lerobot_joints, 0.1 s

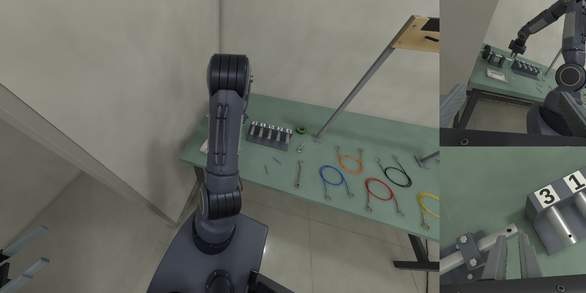R joints 52 17 -22 103 -54 25 82, 149 -701 915, -18 -52 -84, -95 31 1, 13. L joints 19 32 10 100 51 89 69, 407 90 1082, -25 -97 -7, -91 21 35, 110. Torso joints 503. Camera 3 -70 1508, 25 -55 -80, -91 -41 0
{"right_j1.pos": 51.6, "right_j2.pos": 16.6, "right_j3.pos": -21.8, "right_j4.pos": 102.8, "right_j5.pos": -53.7, "right_j6.pos": 24.5, "right_j7.pos": 82.4, "right_grip.pos": 12, "left_j1.pos": 19.4, "left_j2.pos": 32.1, "left_j3.pos": 10.2, "left_j4.pos": 100.5, "left_j5.pos": 51.4, "left_j6.pos": 89.1, "left_j7.pos": 69.4, "left_grip.pos": 100, "t1.pos": 502.8}

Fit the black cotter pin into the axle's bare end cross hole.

{"right_j1.pos": 47.6, "right_j2.pos": 8.1, "right_j3.pos": -21.9, "right_j4.pos": 108.3, "right_j5.pos": -55.4, "right_j6.pos": 29.6, "right_j7.pos": 82.9, "right_grip.pos": 48, "left_j1.pos": 19.4, "left_j2.pos": 32.1, "left_j3.pos": 10.2, "left_j4.pos": 100.5, "left_j5.pos": 51.4, "left_j6.pos": 89.1, "left_j7.pos": 69.4, "left_grip.pos": 100, "t1.pos": 502.8}
